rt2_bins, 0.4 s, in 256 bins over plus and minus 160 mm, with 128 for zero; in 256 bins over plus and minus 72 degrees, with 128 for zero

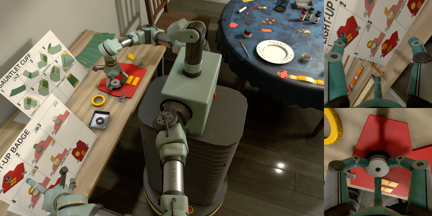R 462 -140 825, 0 0 -100, -14 -99 0, 44, tips 0 -30 134, 27 14 133, -25 15 133. L 370 535 986, 71 -23 -66, -49 -84 -24, 142, tips 0 82 147, 71 -41 147, -71 -41 147. Base. Camera -113 730 1876, 21 -59 -78, -95 -32 -1

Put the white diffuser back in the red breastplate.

0 128 128 128 128 128 128 168 128 124 128 137 132 132 119 133 132 128 128 128 128 128 128 0 128 128 128 128 128 128 128 128 128 128 128 128
